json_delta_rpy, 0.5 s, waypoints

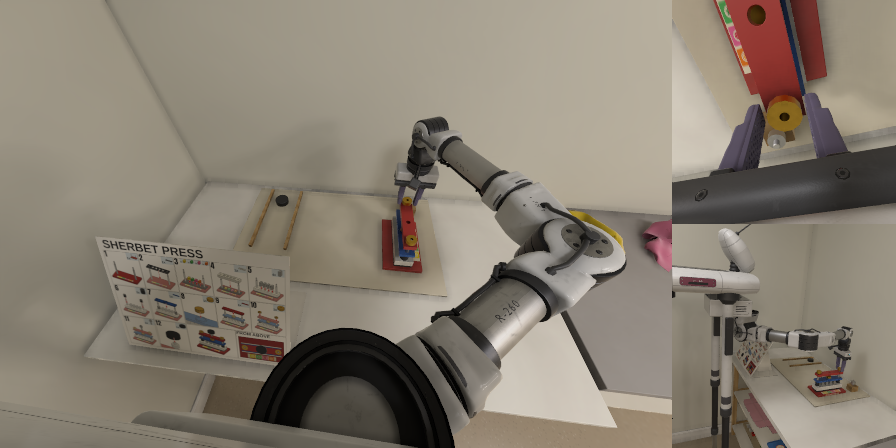R 795 -148 950, 1 0 -100, 2 100 0, 37. Base. Head 7 50. Camera 247 9 1460, 64 8 -77, 12 -99 0

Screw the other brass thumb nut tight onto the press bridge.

{"arm": {"position": {"x": 0.0, "y": 0.1, "z": 0.1}, "grip": 0.00}, "base": {"forward": -0.2, "left": 0.1, "turn_left": 0.0}}
